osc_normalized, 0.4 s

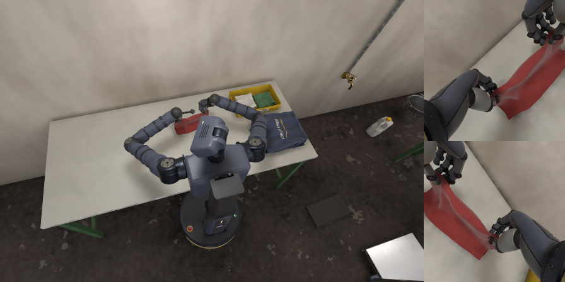R 566 -84 901, -8 -4 -100, 91 41 -9, 2, tips 16 41 123, 21 58 125, 4 58 124, -13 54 122, -28 56 109. L 533 99 901, -9 0 -100, -99 7 9, 2, tips 16 -41 123, 21 -58 125, 4 -59 125, -12 -54 122, -28 -56 109. Base. Camera -368 184 2170, 47 -18 -87, -28 -96 5

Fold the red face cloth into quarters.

[0.145, 0.034, -0.144, -0.030, 0.065, -0.003, 1.00, 0.000, 0.009, 0.003, 0.000, 0.000, 0.000, -0.001, -0.007, 0.001, 0.000, 0.000, 0.000, 0.000, 0.000, 0.000, 0.145, 0.029, -0.145, 0.010, 0.072, -0.005, 1.00, -0.002, -0.010, 0.002, 0.000, 0.000, 0.000, 0.000, 0.000, 0.000, 0.000, 0.000, 0.000, 0.000, 0.000, 0.000, 0.000, 0.000, 0.000]
